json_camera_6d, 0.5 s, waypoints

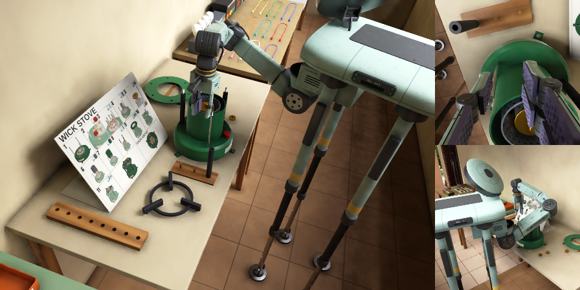R -52 -117 1184, -10 73 67, -85 -42 32, 33. Base. Camera 959, 10 -73 -67
{"arm": {"position": [-0.052, -0.117, 1.184], "rotation": [-0.517, 0.539, -0.665, -0.850, -0.415, 0.324], "gripper": 0.033}, "base": [0.000, 0.000, 0.000]}

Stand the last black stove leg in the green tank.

{"arm": {"position": [-0.016, -0.008, 1.171], "rotation": [0.082, 0.678, -0.730, -0.992, -0.016, -0.127], "gripper": 0.033}, "base": [0.000, 0.000, 0.000]}
